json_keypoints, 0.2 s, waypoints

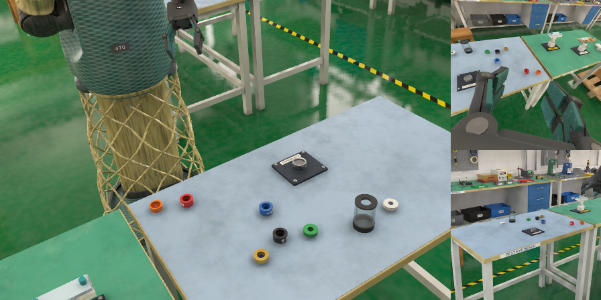R 424 176 322, 79 -21 -57, -33 -94 -11, 70. Base. Camera 1662 18 852, -79 16 -59, 26 96 -9
{"arm": {"points": [328.8, 200.9, 391.3, 438.6, 218.0, 327.3, 409.0, 133.4, 317.4]}, "base": [0.0, 0.0, 0.000]}

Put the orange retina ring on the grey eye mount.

{"arm": {"points": [364.9, 173.9, 370.2, 468.4, 192.5, 299.7, 446.2, 115.5, 292.8]}}
